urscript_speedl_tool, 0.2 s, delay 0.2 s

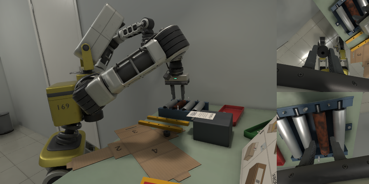R 186 213 767, 7 99 11, -86 0 50, 36. L 65 31 898, 0 100 0, 3 0 -100, 26. Base. Camera 301, -2 21 98, 100 9 0

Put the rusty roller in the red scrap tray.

speedl(in_tool([-0.001, -0.001, 0.004, 0.01, -0.01, 0.01]), a=5) # right
rq_move(166) # right
speedl(in_tool([0.000, 0.000, 0.000, 0.00, 0.00, 0.00]), a=5) # left
rq_move(203) # left
set_base([0.000, 0.000, 0.00])
